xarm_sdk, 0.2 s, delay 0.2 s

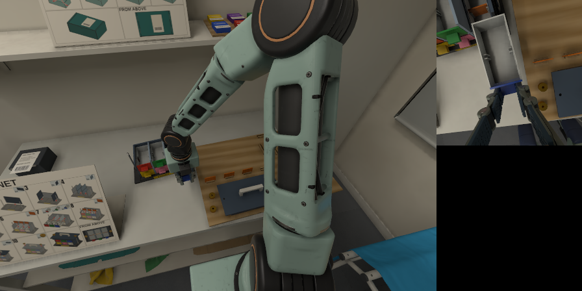R 404 154 134, 13 2 -99, 11 -99 -1, 26. Base. Head -12 47. Camera -3 119 740, 66 -14 -73, -21 -98 0
arm.set_servo_cartesian([403.7, 154.4, 133.6, -179.5, -7.8, 6.2])
arm.set_gripper_position(162)
base.move(0.0, 0.0, 0.0)
head.move(-12.1, 47.2)

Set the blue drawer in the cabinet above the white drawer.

arm.set_servo_cartesian([410.1, 174.8, 102.7, -179.9, -8.6, 12.0])
arm.set_gripper_position(2)
base.move(0.1, -0.1, 0.0)
